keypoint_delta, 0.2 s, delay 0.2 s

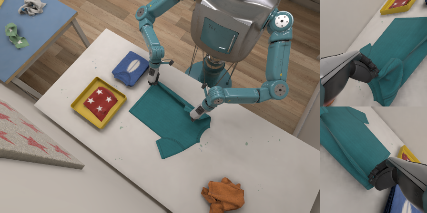R -76 1146 592, 14 97 18, -53 23 -81, 0, tips 17 46 121, 23 57 125, 5 55 124. L 149 1100 352, 10 99 13, 79 -16 60, 0, tips 14 -48 121, 22 -54 125, 4 -54 125. Base. Camera 1196, -4 94 35, 100 5 0

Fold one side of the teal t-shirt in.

R498501498502500501502500501t503522488i497481491m500492496 L496504496501501501502501501t505476487i497520490m501511494
